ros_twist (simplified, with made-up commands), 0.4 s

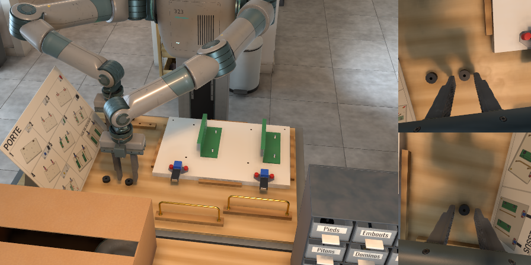R 511 -216 852, 0 0 -100, 2 -100 0, 41. L 698 -140 851, 0 0 -100, -3 100 0, 39. Base. Camera 1726 241 1935, -76 -11 -65, -14 99 -1

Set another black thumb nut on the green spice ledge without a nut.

right_twist: {linear: {x: 0.000, y: 0.000, z: 0.000}, angular: {x: 0.00, y: 0.00, z: 0.00}}
right_gripper: {position: 0.041}
left_twist: {linear: {x: -0.003, y: 0.001, z: -0.047}, angular: {x: 0.02, y: 0.01, z: 0.00}}
left_gripper: {position: 0.039}
cmd_vel: {linear: {x: 0.000, y: 0.000}, angular: {z: 0.000}}
